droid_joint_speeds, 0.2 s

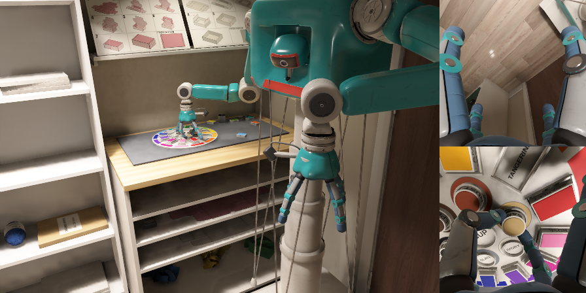R joints -10 23 32 91 25 -95 -49, 226 -579 37, 0 -1 -100, 95 30 0, 25, tips 0 -20 123, 93 0 112, 0 18 123, -90 0 113. L joints 19 77 -35 116 -107 80 -51, 344 423 198, 0 0 -100, 0 -100 0, 126, tips 0 73 123, 73 0 123, 0 -73 123, -73 0 123. Torso joints 618. Base. Camera 753 869 550, -40 -85 -35, -90 44 -4

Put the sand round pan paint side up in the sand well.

[0.00, 0.00, 0.00, -0.02, 0.00, 0.02, 0.00, 0.92, 0.000, 0.000, 0.000, 0.000, 0.000, 0.000, 0.000, 0.000, 0.000, 0.000, 0.000, 0.000, 0.00, 0.00, 0.00, 0.00, 0.00, 0.00, 0.00, 0.00, 0.000, 0.000, 0.000, 0.000, 0.000, 0.000, 0.000, 0.000, 0.000, 0.000, 0.000, 0.000, 0.000, 0.000, 0.000, 0.00]
